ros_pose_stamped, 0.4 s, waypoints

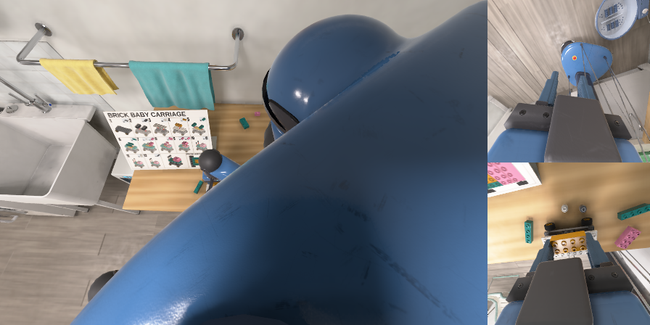R 288 -171 99, 0 -1 -100, -79 -61 0, 63. L 265 234 91, 0 0 -100, 0 -100 0, 40. Base. Head -53 66. Camera 65 -47 825, 24 -33 -91, -80 -60 0
right_pose: {position: {x: 0.2881, y: -0.1714, z: 0.0990}, orientation: {x: 0.898, y: -0.439, z: 0.003, w: 0.004}}
right_gripper: {position: 0.0626}
left_pose: {position: {x: 0.2645, y: 0.2342, z: 0.0908}, orientation: {x: -1.000, y: -0.001, z: 0.000, w: 0.000}}
left_gripper: {position: 0.0404}
base: {forward: 0.0000, left: 0.0000, turn_left: 0.000}
head: {pan: -0.930, tilt: 1.150}

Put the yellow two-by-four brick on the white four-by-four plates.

right_pose: {position: {x: 0.2706, y: -0.1457, z: 0.0869}, orientation: {x: 0.886, y: -0.463, z: 0.000, w: 0.000}}
right_gripper: {position: 0.0526}
left_pose: {position: {x: 0.2647, y: 0.2339, z: 0.0909}, orientation: {x: -1.000, y: -0.001, z: 0.000, w: 0.000}}
base: {forward: -0.0001, left: -0.0002, turn_left: 0.000}
